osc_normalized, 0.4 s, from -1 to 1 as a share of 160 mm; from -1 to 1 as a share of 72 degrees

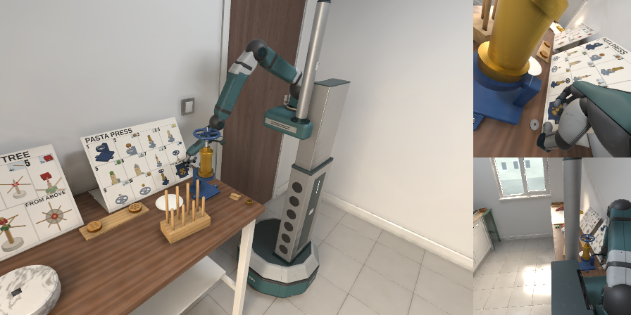R 236 553 928, 0 -1 -100, 33 94 -1, 21, tips 17 22 106, 17 72 107, 6 43 74. Base. Camera -586 1224 1528, 58 -68 -45, -73 -68 8

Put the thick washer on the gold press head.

[-0.001, 0.009, -0.084, 0.000, 0.000, 0.000, 0.57, 0.000, 0.000, 0.000, 0.000, 0.000, 0.000, 0.000, 0.000, 0.000, 0.000, 0.000, 0.000]
